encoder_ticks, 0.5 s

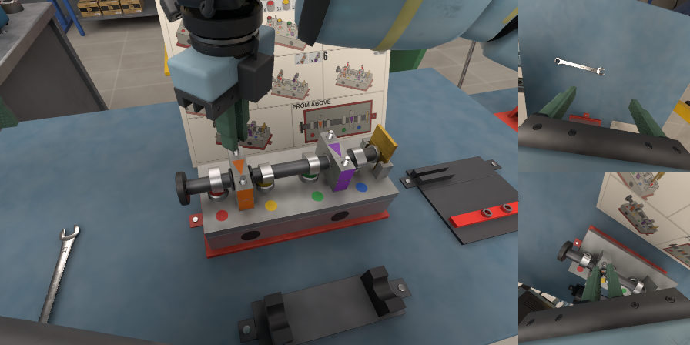R joints 137 1 -83 84 -76 98 -159, 450 75 1006, 0 0 -100, 90 -43 0, 12. L joints 144 72 -79 125 115 -112 -11, 361 336 1037, -1 1 -100, 94 35 -1, 96. Torso joints 337. Base. Head 8 51. Camera 212 10 1232, 62 8 -78, 13 -99 0
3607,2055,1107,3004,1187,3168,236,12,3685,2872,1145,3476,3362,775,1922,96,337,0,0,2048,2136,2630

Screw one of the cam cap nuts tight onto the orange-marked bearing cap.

3604,2053,1104,3004,1184,3166,237,0,3685,2871,1145,3476,3362,776,1923,96,338,0,0,2048,2135,2630
